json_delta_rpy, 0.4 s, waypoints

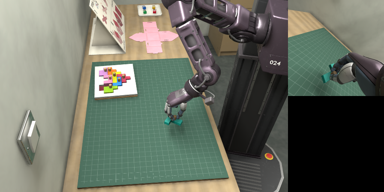R 360 -356 86, 0 0 -100, 25 -97 0, 5, tips 13 30 105, 20 48 105, 5 48 106, -8 34 52, -18 33 47. Base. Camera 1039 -305 788, -72 -18 -67, -23 97 -1

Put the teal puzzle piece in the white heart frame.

{"arm": {"position": {"x": -81.2, "y": -150.8, "z": 0.1}, "rotation": {"roll": -0.3, "pitch": 0.1, "yaw": 17.2}, "grip": 0.00, "thumb": {"thumb_x": -0.1, "thumb_y": 6.7, "thumb_z": -2.2}, "index": {"index_x": -0.4, "index_y": -1.9, "index_z": -0.6}, "middle": {"middle_x": -0.2, "middle_y": -4.0, "middle_z": -1.6}, "ring": {"ring_x": 0.0, "ring_y": 0.1, "ring_z": -0.1}, "little": {"little_x": 0.2, "little_y": 0.0, "little_z": 0.8}}}
